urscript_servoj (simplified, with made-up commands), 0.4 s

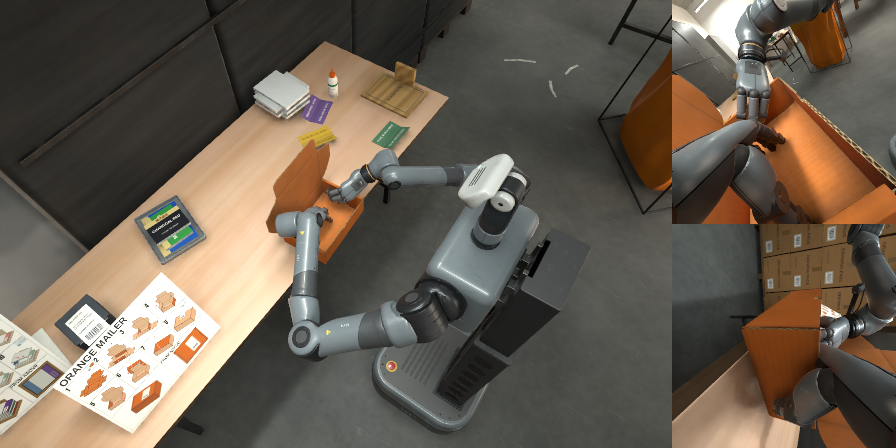R joints 10 44 -28 122 47 -45 -64, 567 -118 933, 74 3 -67, -3 100 1, 6, tips 16 36 123, 25 58 124, 6 59 123, -14 62 121. L joints 47 47 -52 103 85 -61 -34, 536 35 917, 2 -2 -100, -6 100 -2, 96, tips 17 9 122, 29 -106 123, 6 -108 125, -18 -107 121. Torso joints 688. Base. Camera 9 598 2237, 32 -40 -86, -82 -57 -4
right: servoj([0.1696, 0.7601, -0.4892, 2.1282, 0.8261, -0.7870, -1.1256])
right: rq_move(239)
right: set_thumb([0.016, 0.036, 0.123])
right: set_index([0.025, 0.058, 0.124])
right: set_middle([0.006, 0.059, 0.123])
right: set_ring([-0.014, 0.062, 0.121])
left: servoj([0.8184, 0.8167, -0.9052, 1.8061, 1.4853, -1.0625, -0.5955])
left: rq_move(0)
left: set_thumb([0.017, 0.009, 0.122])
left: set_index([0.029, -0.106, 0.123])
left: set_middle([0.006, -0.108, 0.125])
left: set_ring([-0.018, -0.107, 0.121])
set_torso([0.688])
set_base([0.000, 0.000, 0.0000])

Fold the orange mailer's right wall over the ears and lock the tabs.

right: servoj([0.1125, 0.7485, -0.5073, 2.1213, 0.7635, -0.6926, -1.1904])
right: rq_move(255)
right: set_thumb([0.018, 0.045, 0.120])
right: set_index([0.025, 0.054, 0.122])
right: set_ring([-0.014, 0.060, 0.121])
left: servoj([0.8081, 0.8054, -0.9165, 1.7827, 1.4950, -1.0633, -0.6146])
left: set_thumb([0.020, 0.009, 0.122])
left: set_index([0.029, -0.105, 0.124])
left: set_middle([0.006, -0.107, 0.125])
set_torso([0.686])
set_base([0.000, 0.000, 0.0001])
